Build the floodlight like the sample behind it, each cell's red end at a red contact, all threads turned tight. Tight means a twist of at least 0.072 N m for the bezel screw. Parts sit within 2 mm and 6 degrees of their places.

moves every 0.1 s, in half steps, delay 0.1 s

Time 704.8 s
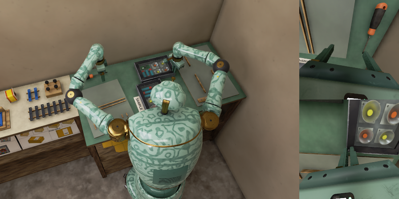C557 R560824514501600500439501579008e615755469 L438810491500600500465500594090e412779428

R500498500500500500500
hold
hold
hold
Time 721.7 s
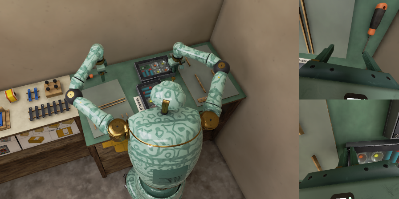C557 R560824515500600501408501460008e617759470 L438811491500600500465500594090e412779429

R500496497500622500500e493486499
R500496497500622500500e500500500
R500496497499622502500e499500502
R500496497499614502500e502500501
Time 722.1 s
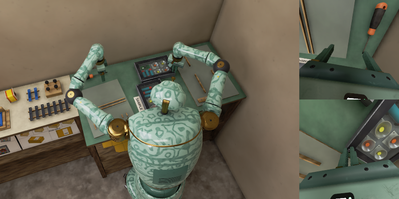C557 R560824515501600501411500546008e616756469 L438811491500600500465500594090e412779429

R500496497500572500500
R498496499500528500500
hold
hold
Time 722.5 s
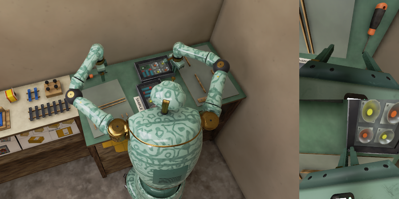C557 R560824515501600500439500579008e616755469 L438811491500600500465500594090e412779428

R500496497500450500507
R500496497500400500500
R501498498500378500500
R501500498500378500500
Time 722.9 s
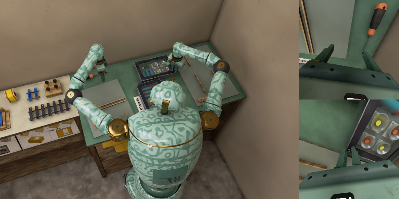C557 R560824514501600500410501544015e617758470 L438811491500600500465500594090e412779428

R501500498500378500500
R501500498500378500500
R500500500502378501500
R501500498502378501500
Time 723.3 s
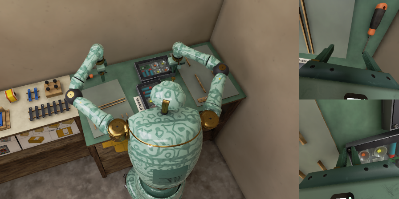C557 R560824515501600500409500459015e619766472 L438811491500600500465500594090e412779428

R501498498501378498500
R500498497501378498500
R498500499500378500500
R501500498500378500500
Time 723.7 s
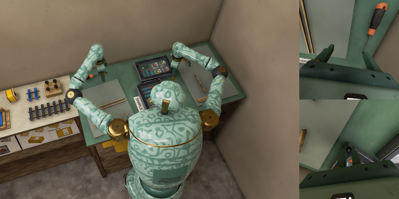C557 R560824514501600500474500403015e620774473 L438811491500600500465500594090e412779428

R501498498503378500500
R500498497503378500500
R501500498500376500500
R500500500500378500500
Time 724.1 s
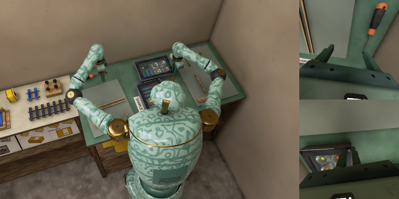C557 R560824514500600501559500419015e620781474 L438811491500600500465500594090e412779428

R500500500500378500500
R500498497500378500500
R500498497500378500500
R500498500502378501500e492524501
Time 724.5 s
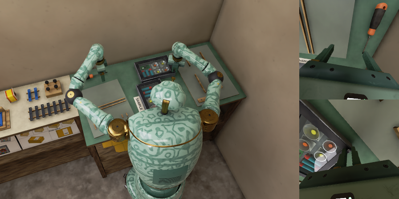C557 R560824514500600500600500494015e618788475 L438811491500600500465500594090e412779428

R500500500502378501500e497510500
R501500498503378500500e500502500
R501498498501378498500e500500500
R500498497500378500500e500498500
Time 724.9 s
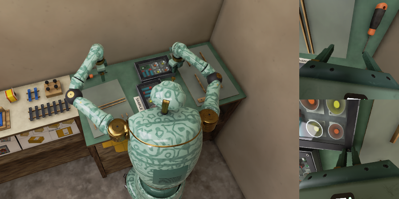C557 R560824515500600501568499573015e617791475 L438811491500600500465500594090e412779428

R498498499500376500500
R501498498500392500485
R501498498500470500500
R500498500500554500500
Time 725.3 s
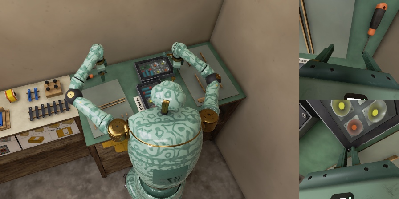C557 R560824514501600500496500600008e616793475 L438811491500600500465500594090e412779428

R500498500500598500500
R500498500500608500500
R500498500500608500500
R500498500500608500500
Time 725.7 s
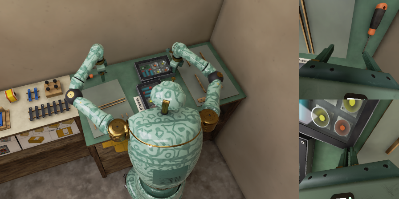C557 R560824514500600500560500580007e618788475 L438810491500600500465500594090e412779428

R500498500500608500500
R502498501500608500500
R502498501500608500500
R502498501500608500500
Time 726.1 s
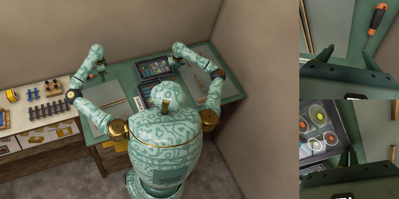C557 R560824514500600500599500515007e619782474 L438811491500600500465500594090e412779428

R502498501501608498500
R502498501501608498500
R502498501500608500500
R502498501500602500500
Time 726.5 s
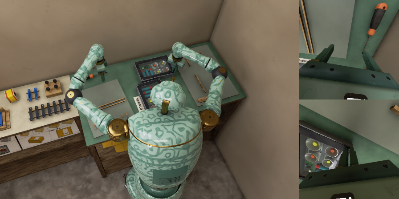C557 R559824514500600501581500441007e620775473 L438811491500600500465500594090e412779428

R502498501500564500500
R503498500500526500500
hold
hold
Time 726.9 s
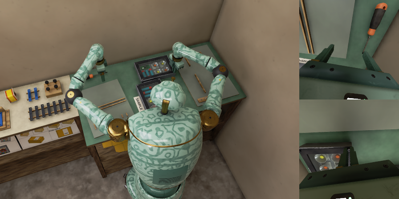C557 R559824514500600501553501415007e620772473 L438811491500600500465500594090e412779428

R503498500498532499500
R503498500498566499500
R503498500500584497500
R503498500501586498500
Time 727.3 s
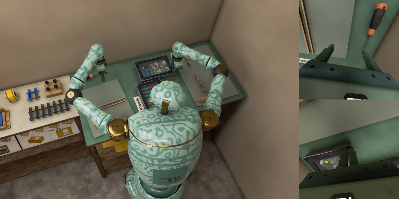C557 R559824514500600500525500403007e620770473 L438811491500600500465500594090e412779428

R503498500500586500500
R503498500500584500500
R503498500498584499500
R501498498498582499500
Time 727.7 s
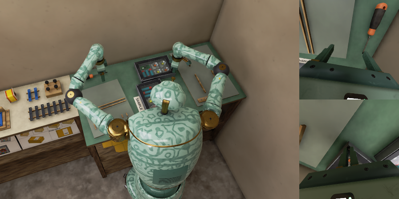C557 R560824515500600501464501407007e619765472 L438811491500600500465500594090e412779428

R501498498500564500500
R501498498500474500500
R501498498500450500500
hold
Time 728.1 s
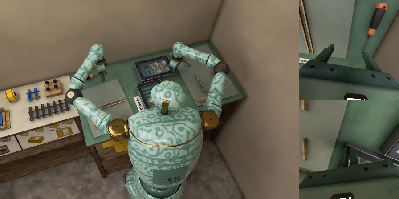C557 R560824514500600500453501412008e618763471 L438811491500600500465500594090e412779428

hold
hold
R500498500500528500500
R500498500500558500500
R498498499500574500500
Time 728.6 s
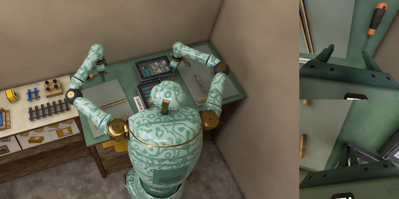C557 R560824514500600500448500414008e619764471 L438811491500600500465500594090e412779428

R500498497500574500500
R500498497500574500500e491470492
R500498497499570502500
R498496499499544502500
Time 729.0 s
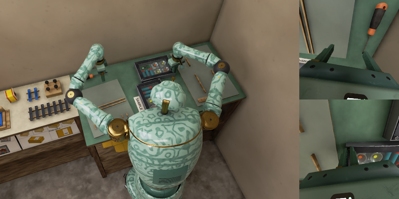C557 R560824515501600501412501452008e617759470 L438811491500600500465500594090e412779429

hold
hold
hold
R498496499500532500500 L521498481
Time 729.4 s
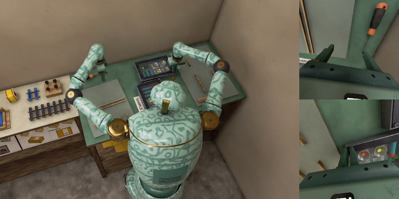C557 R560824515501600500404501470007e616757470 L438811491500600500465500594090e412779429

R498496499500558500510 L547496464
R498496496500546500500e497494500 L573492446
R501494496 L586488437
R509484492 L581490440
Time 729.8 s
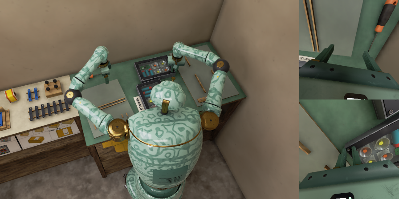C557 R559824514501600500400501497017e615755469 L447810485500600500465500594090e411778427

R518472482502496501500 L566494451
R539470457500490500500 L539496470
R563480436500486500500
R582490417500484500500
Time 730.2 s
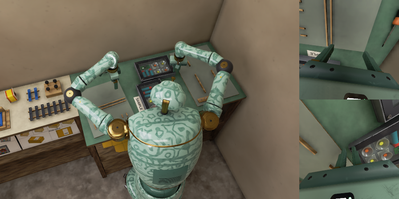C557 R564819510501600501400501495017e621753466 L460809476499600500465500594090e411774427

R591496407498482499500e609520438
R595498402498480499500
R596500403498480499500e606544420
R598500402498480499500e600558412
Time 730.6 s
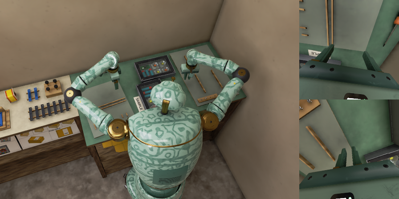C557 R582818493500600501402500483017e644756453 L461809476500600500465500594090e411774427

R595504402497482497500e590570408
R588514410497484497500e574576408
R578522422497484497500
R559526440497488497500
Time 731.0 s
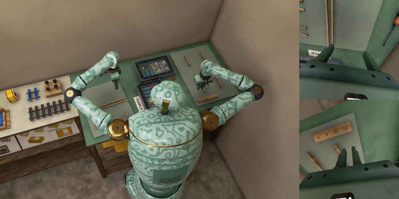C557 R602819474500600501405501470017e663770434 L461809476500600500465500594090e411774427

R539524457498492499500
R521514476498496499500
hold
R501500498
